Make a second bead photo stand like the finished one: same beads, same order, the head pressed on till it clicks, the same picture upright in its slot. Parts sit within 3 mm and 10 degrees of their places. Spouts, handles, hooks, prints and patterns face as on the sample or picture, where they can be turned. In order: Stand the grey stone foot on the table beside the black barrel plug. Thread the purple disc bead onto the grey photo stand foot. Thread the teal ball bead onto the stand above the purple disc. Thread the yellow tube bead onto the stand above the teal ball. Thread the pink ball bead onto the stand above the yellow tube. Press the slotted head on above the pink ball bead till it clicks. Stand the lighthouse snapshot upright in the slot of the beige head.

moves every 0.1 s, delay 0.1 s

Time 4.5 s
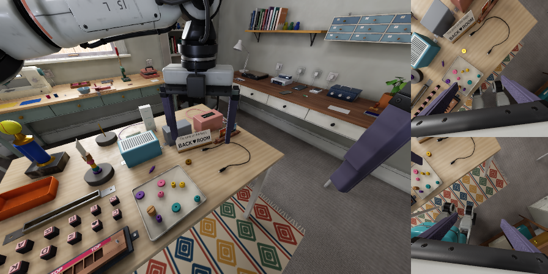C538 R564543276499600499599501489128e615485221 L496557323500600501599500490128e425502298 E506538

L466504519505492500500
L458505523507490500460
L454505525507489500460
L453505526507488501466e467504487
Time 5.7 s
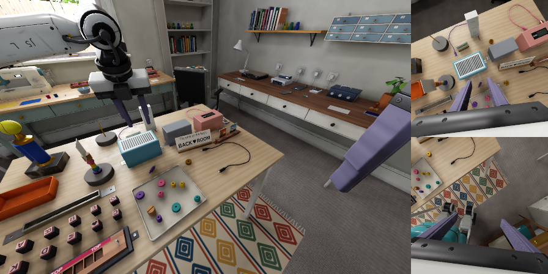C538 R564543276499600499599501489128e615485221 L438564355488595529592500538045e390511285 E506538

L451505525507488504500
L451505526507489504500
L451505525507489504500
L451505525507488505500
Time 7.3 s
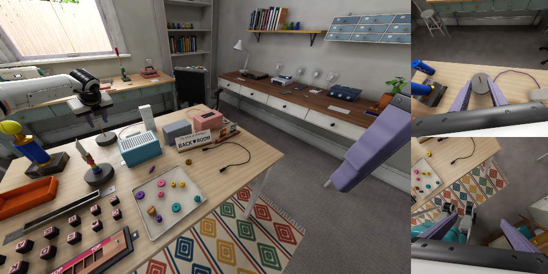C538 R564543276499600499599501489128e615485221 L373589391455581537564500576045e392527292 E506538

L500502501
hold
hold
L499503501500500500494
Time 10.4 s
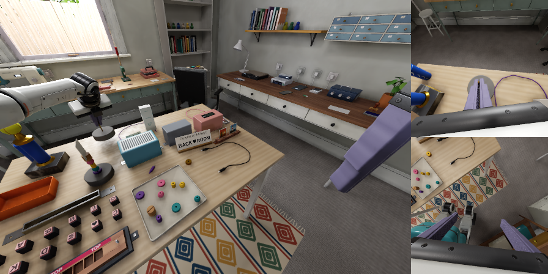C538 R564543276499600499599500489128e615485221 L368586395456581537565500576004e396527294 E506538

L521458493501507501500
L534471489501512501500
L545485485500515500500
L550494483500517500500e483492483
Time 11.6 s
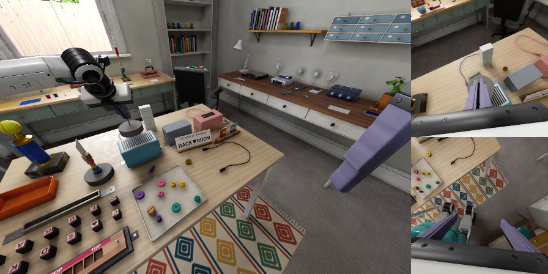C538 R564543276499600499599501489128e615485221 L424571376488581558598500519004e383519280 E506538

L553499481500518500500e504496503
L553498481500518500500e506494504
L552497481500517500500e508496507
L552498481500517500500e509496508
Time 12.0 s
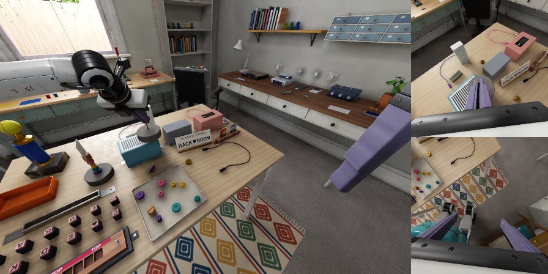C538 R564543276499600499599501489128e615485221 L447571368504581558600501492004e385517283 E506538

L551499481500518500500e511495509
L551498480500518499500e512495509
L551498479500517499500e514496511
L551498480501517500500e516496512
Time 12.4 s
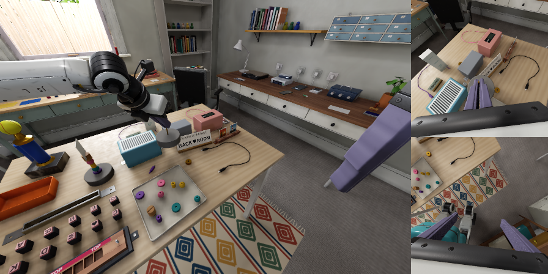C538 R564543276499600499599500489128e615485221 L469571359520581555594500466004e391515287 E506538

L551498480501518500500e519496513
L549502480500517500500e520498514
L545508481500515500500e519501514
L534517486500512500500e515505512
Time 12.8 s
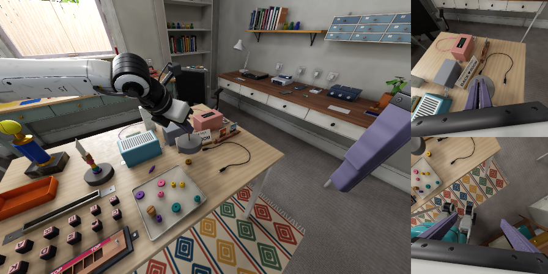C538 R564543276499600499599500489128e615485221 L491573350533581548582500443004e400514293 E506538

L523525490500509499500e511510510
L512531494500505499500e507514508
L505533497500502500500e505516507
L501531498e502514505
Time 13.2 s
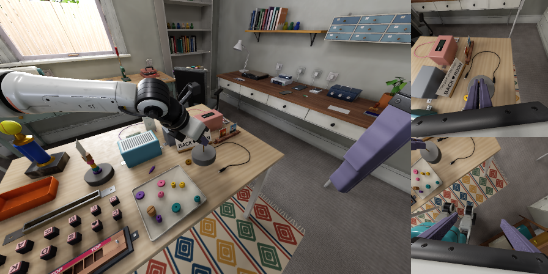C538 R564543276499600499599501489128e615485221 L501585347538581544575500434004e403520297 E506538

L499526499e503511504
L499518499e500508502
L499510500e500504501
hold
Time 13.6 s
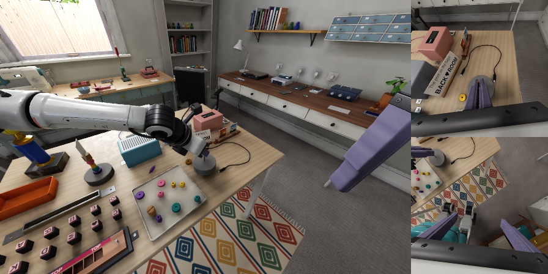C538 R564543276499600499599501489128e615485221 L501596346538581544575500434004e404524298 E506538

L500499499
L500498499
hold
hold
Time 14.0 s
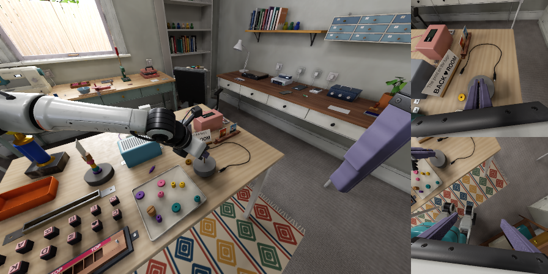C538 R564543276499600499599501489128e615485221 L501597346538581544575500434004e404524299 E506538

L500500500
L500502500
L500504500
L500504499
L499504499
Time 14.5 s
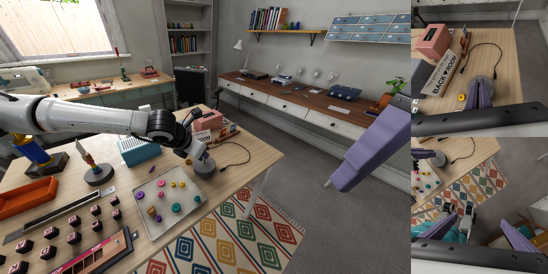C538 R564543276499600499599501489128e615485221 L501598347538581544575500434004e404525299 E506538

L500504499500500500530
L500502500
hold
hold
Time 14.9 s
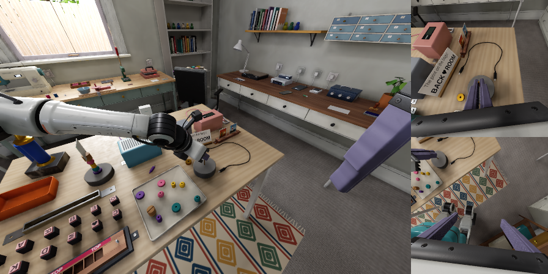C538 R564543276499600499599501489128e615485221 L501600347538581544575500434025e404526299 E506538

hold
hold
hold
hold
L500495500
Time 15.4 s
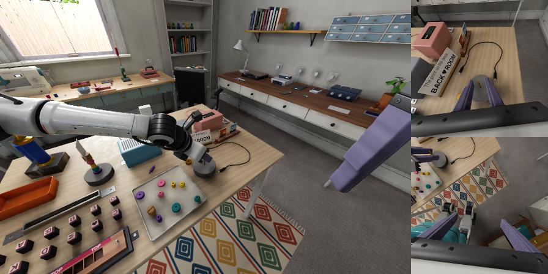C538 R564543276499600499599501489128e615485221 L501600347538581544575500434034e404526299 E506538

L500488500
L500476500
L498468499499500500508
L487471493497501502500
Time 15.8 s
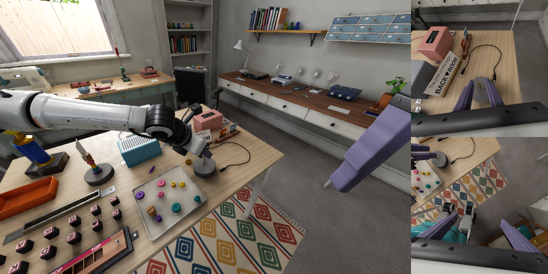C538 R564543276499600499599501489128e615485221 L500591346538581544575500434034e403522298 E506538

L474481486494501505500
L463497480491501508500
L457511477490501509500
L455518476490502509500e479500484
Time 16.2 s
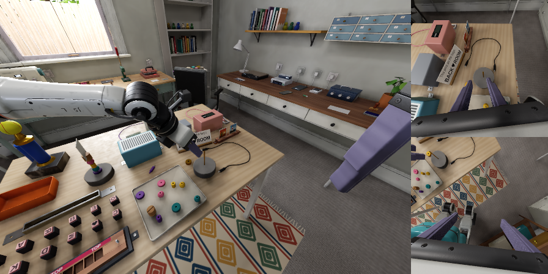C538 R564543276499600499599501489128e615485221 L486588339530589534574500433042e394519292 E506538

L455518475489502510500e481501485
L455517475489501510500e482505486
L454517475489501510500e482505485
L454517475489502510500
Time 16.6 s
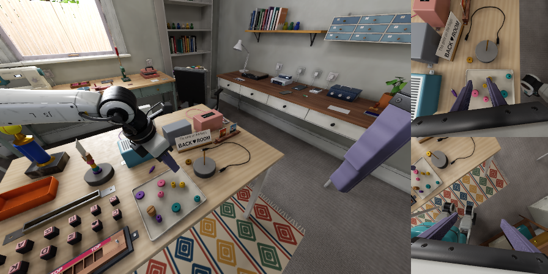C538 R564543276499600499599501489128e615485221 L466596328518597519573500431042e386521284 E506538

L455517476490502510500
L458519477491501510500
L462521480491501509500
L472522485493501507500
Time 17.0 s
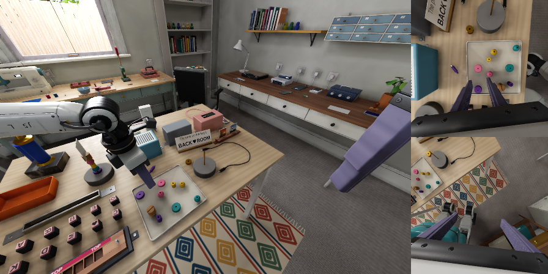C538 R564543276499600499599501489128e615485221 L447604318505600504571500429042e379524279 E506538

L481523490496500505500
L489520495498500503500e499503500
L496515498
L500507500
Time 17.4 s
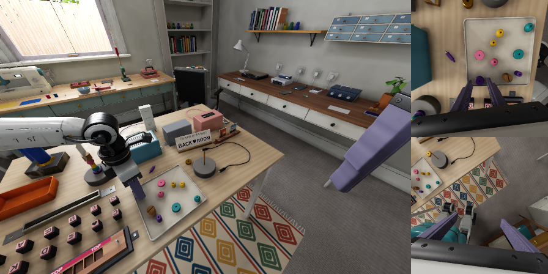C538 R564543276499600499599501489128e615485221 L442612315500600500570500429042e379527278 E506538

hold
hold
L500502500
L500506500
L500508500
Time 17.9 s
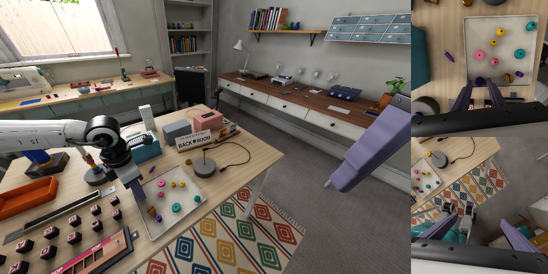C538 R564543276499600499599501489128e615485221 L442614315500600500570500429042e379527279 E506538

L501507500
hold
L500501500
hold
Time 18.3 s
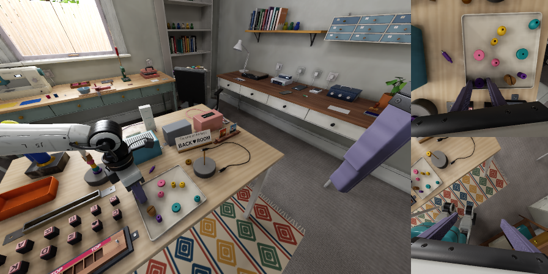C538 R564543276499600499599501489128e615485221 L442616315500600500570500429042e379528279 E506538

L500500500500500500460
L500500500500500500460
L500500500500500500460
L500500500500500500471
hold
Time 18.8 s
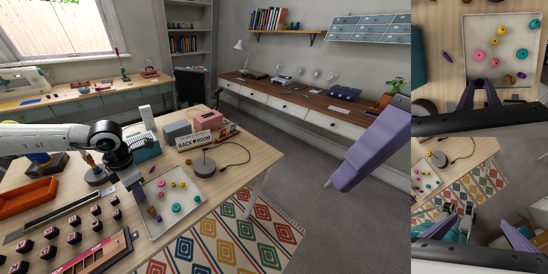C538 R564543276499600499599501489128e615485221 L442616315500600500570500429028e379528279 E506538

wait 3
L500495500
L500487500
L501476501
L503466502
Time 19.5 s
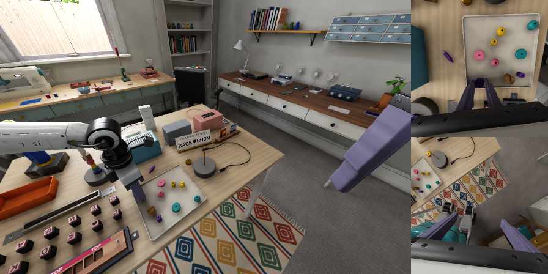C538 R564543276499600499599501489128e615485221 L442612315500600501571500429028e379526278 E506538

L508459505499499500500
L515456509499498500500e512479508
L524460514500497500500e521477516
L531467518500496500500e528479522
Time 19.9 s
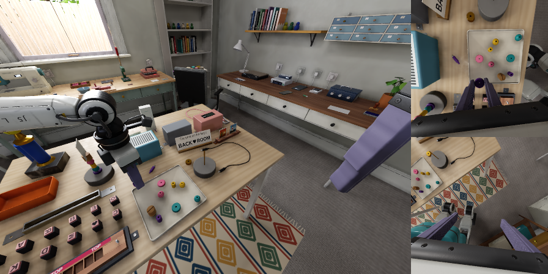C538 R564543276499600499599500489128e615485221 L447594318500600500572500431028e384518281 E506538

L537477521500495500500e535482526
L541486523500494500500
L544493525500494500500
L544498525501494499500
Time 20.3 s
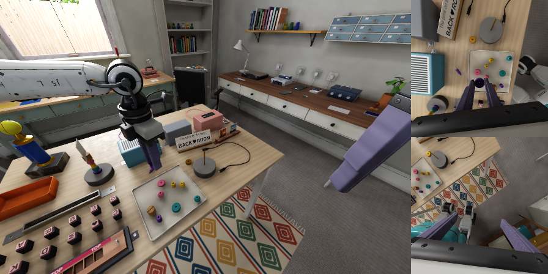C538 R564543276500600499599500489128e615485221 L464585327499600499577500437028e401512293 E506538

L544500525501494499500
L544500526501494499500e545498518
L544500526501494499500
L543501525501494500500
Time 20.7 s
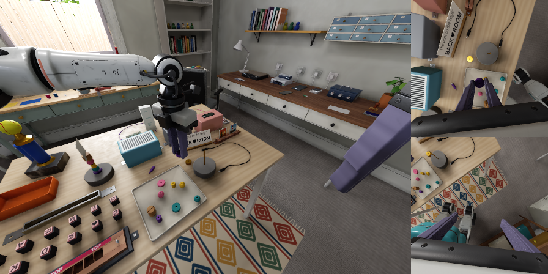C538 R564543276500600499599500489128e615485221 L483585338500600499583500444028e421512302 E506538

L539503523501495500500
L533505520
L522505514501499499500
L513505508
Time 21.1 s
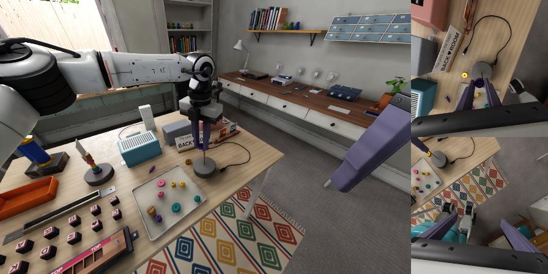C538 R564543276499600499599500489128e615485221 L499586347500600499586500449028e438516305 E506538

L505503504
L501501502
hold
hold
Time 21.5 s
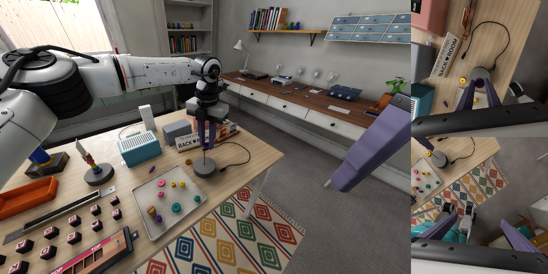C538 R564543276499600499599501489128e615485221 L502587349501600500586499449028e440516305 E506538

hold
L499500498
L498500497
L497500496500499500500
L497501496
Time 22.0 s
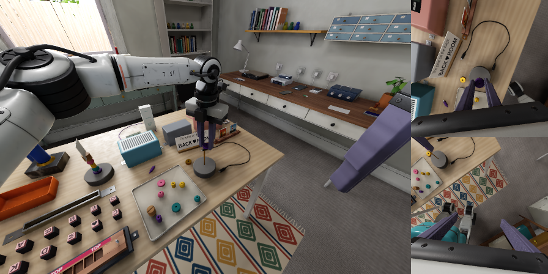C538 R564543276499600499599501489128e615485221 L501587347500600500586500450028e439516305 E506538

L497501496
L497501495
L497502495
L498503497
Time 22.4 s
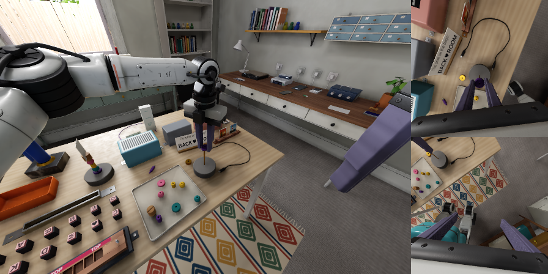C538 R564543276499600499599501489128e615485221 L500588345500600500587500450028e436516305 E506538

L499505499
L499506499
L500505500
L500504500
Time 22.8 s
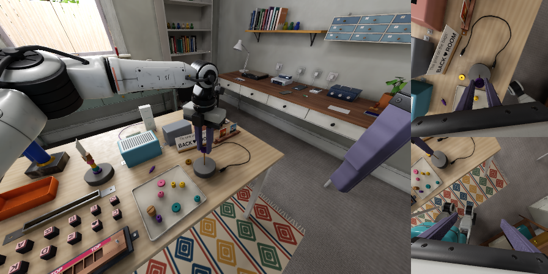C538 R564543276499600499599501489128e615485221 L499590345500600500587499450028e436516305 E506538

hold
hold
hold
L500505500
L500513500
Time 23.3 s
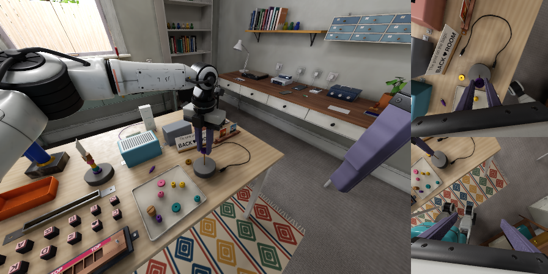C538 R564543276499600499599501489128e615485221 L499591345500600500587499450028e436517305 E506538

L500523500e501507502
L500531500
L500533500
L500530500
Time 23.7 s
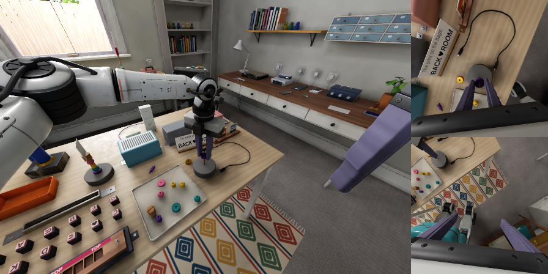C538 R564543276499600499599501489128e615485221 L499602345500600499587499450028e436522307 E506538

L500520500
L500511500500500500512
L500505500
L500502500
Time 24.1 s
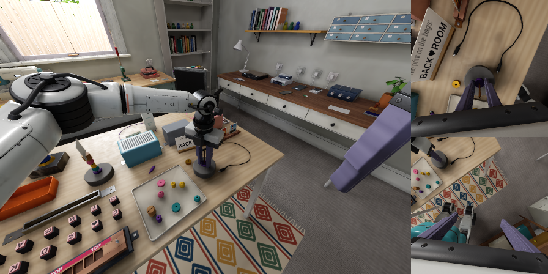C538 R564543276499600499599501489128e615485221 L499609345500600500587499450028e436525307 E506538

hold
L500499500
L500494500
L500487500
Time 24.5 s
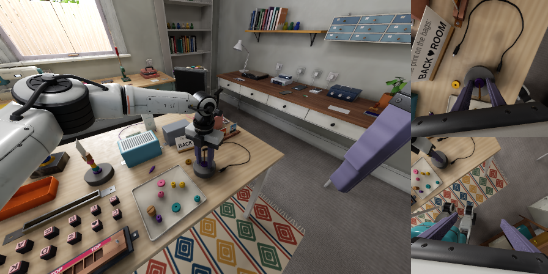C538 R564543276499600499599501489128e615485221 L499609345500600500587499450040e436525307 E506538

L500475500
L500465500
L500456499500499500500
L500454498500497501487
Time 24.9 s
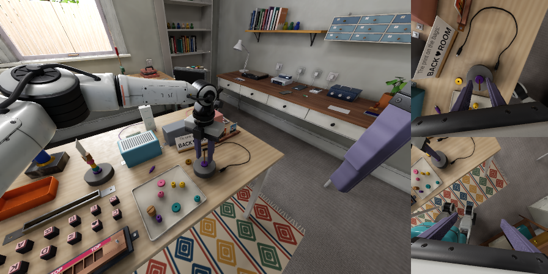C538 R564543276499600499599501489128e615485221 L499597345500600500587499450040e435518306 E506538

L498469491500492501500e497480494
L498488485500486500500e492484494
L497501483500483500500e490491496
L497507482500482500500
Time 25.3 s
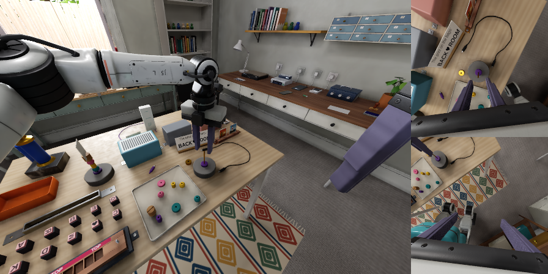C538 R564543276499600499599501489128e615485222 L499586341500600500593500464027e433512304 E506538

L496508482499482500500
L497508483499482500500
L497508483500482500500
L497508482500483500500
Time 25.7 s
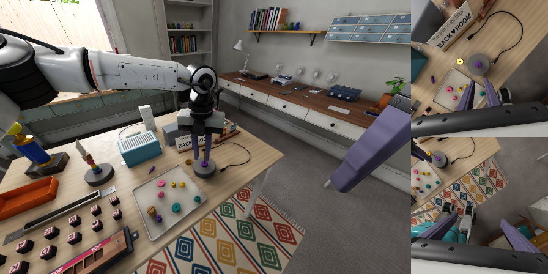C538 R564543276499600499599501489128e615485221 L497590333500600500600500491027e429510302 E506538

L496508482500483500500
L497508483499482500500
L497508483499482500500e496494496
L497509482500483500500
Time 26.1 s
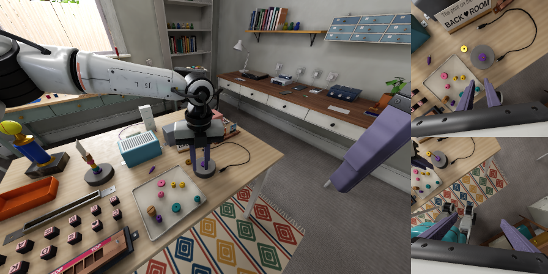C538 R564543276499600499599501489128e615485221 L496593325500600500598500518027e426508301 E506538

L497509482500483500500
L497511482500482500500
L497514483500482500500
L497517483500483500500
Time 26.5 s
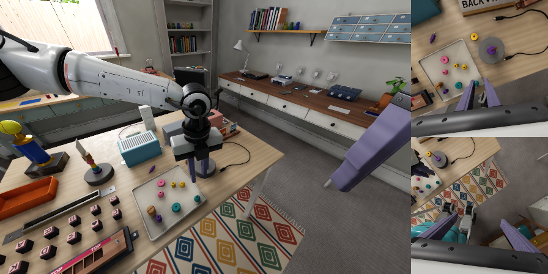C538 R564543276499600499599501489128e615485221 L494598317500600501590500543027e425506300 E506538

L497522485499485499500
L498525488499488500500
L499521493500493500500
L500514497e504502502
